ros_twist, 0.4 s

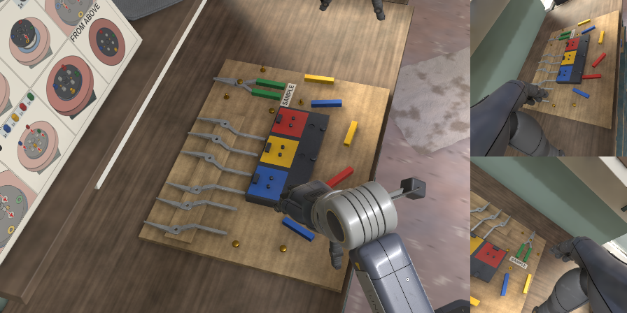R 516 -318 291, 0 0 -100, 100 0 0, 96, tips 15 -12 123, 21 106 124, 4 106 125, -13 107 122, -28 104 102. L 430 192 254, 0 0 -100, -70 71 0, 96, tips 15 12 123, 21 -106 124, 4 -106 125, -13 -107 122, -28 -104 102. Base. Camera 314 723 1094, 27 -58 -77, -93 -37 -5

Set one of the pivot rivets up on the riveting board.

right_twist: {linear: {x: 0.001, y: -0.004, z: -0.001}, angular: {x: 0.00, y: 0.01, z: 0.00}}
right_gripper: {position: 0.096}
right_thumb: {thumb_x: 0.000, thumb_y: 0.000, thumb_z: 0.000}
right_index: {index_x: 0.000, index_y: 0.000, index_z: 0.000}
right_middle: {middle_x: 0.000, middle_y: 0.000, middle_z: 0.000}
right_ring: {ring_x: 0.000, ring_y: 0.000, ring_z: 0.000}
right_little: {little_x: 0.000, little_y: 0.000, little_z: 0.000}
left_twist: {linear: {x: 0.000, y: -0.004, z: 0.001}, angular: {x: 0.00, y: 0.00, z: 0.00}}
left_gripper: {position: 0.096}
left_thumb: {thumb_x: 0.000, thumb_y: 0.000, thumb_z: 0.000}
left_index: {index_x: 0.000, index_y: 0.000, index_z: 0.000}
left_middle: {middle_x: 0.000, middle_y: 0.000, middle_z: 0.000}
left_ring: {ring_x: 0.000, ring_y: 0.000, ring_z: 0.000}
left_little: {little_x: 0.000, little_y: 0.000, little_z: 0.000}
cmd_vel: {linear: {x: 0.166, y: -0.194}, angular: {z: 0.102}}
